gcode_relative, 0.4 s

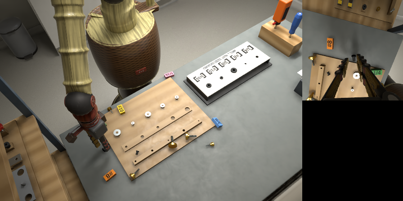R 551 -313 58, 1 -2 -100, -92 -38 0, 30. Base. Camera 1026 -256 891, -55 19 -81, 45 89 -9

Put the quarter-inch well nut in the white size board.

G91 G1 X1.1 Y-11.6 Z-7.2 A-0.1 B0.0 C1.9 S29.7
